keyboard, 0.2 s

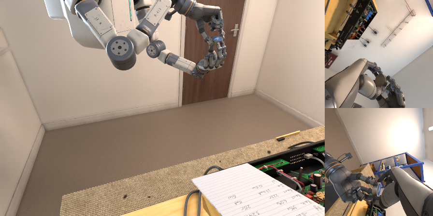R 196 132 712, 45 82 -36, 84 -24 49, 26, tips 15 18 124, 16 74 125, 7 45 63, -10 43 56, -22 42 51. L 198 146 713, -11 -95 -29, -30 -25 92, 31, tips 12 -24 124, 25 -69 125, 6 -71 126, -10 -43 56, -22 -42 51. Camera 533, -1 51 86, 100 1 0

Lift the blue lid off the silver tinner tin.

R> z7 thumb 0 -3 0 index -1 3 0 middle 0 -1 5 ring 0 -1 4 little 0 -1 3 L> x14 thumb -2 11 7 index -1 -5 2 middle 1 -5 3 little -1 0 -2
